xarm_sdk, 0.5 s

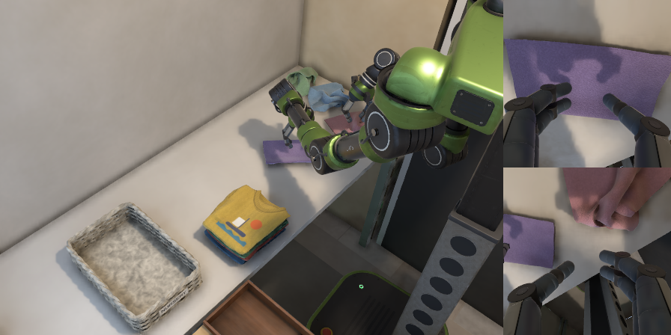R 397 -280 962, 0 0 -100, -56 -83 0, 32, tips 0 -25 146, 12 24 147, -12 24 147. L 529 -119 876, 1 1 -100, -73 -69 -2, 40, tips 0 29 146, 12 -28 147, -12 -28 147. Base. Camera -140 978 2050, 44 -54 -72, -77 -64 1
right.set_servo_cartesian([397.1, -280.5, 962.3, 179.8, 0.1, -33.9])
right.set_gripper_position(218)
right.move_thumb(0.0, -25.4, 145.6)
right.move_index(11.5, 24.1, 146.6)
right.move_middle(-11.5, 23.9, 147.0)
left.set_servo_cartesian([529.0, -119.2, 876.4, -179.1, 0.1, -46.6])
left.set_gripper_position(272)
left.move_thumb(0.0, 29.4, 145.9)
left.move_index(11.5, -28.2, 146.7)
left.move_middle(-11.5, -28.0, 146.9)
base.move(0.0, 0.0, 0.0)

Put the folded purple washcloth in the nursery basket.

right.set_gripper_position(215)
right.move_thumb(0.0, -25.5, 145.6)
right.move_index(11.5, 23.9, 146.6)
right.move_middle(-11.5, 24.0, 146.9)
left.set_servo_cartesian([530.3, -121.7, 847.7, -179.1, 0.0, -46.6])
left.set_gripper_position(282)
left.move_index(11.5, -28.2, 146.6)
left.move_middle(-11.5, -28.5, 146.9)
base.move(0.0, -0.1, 0.0)
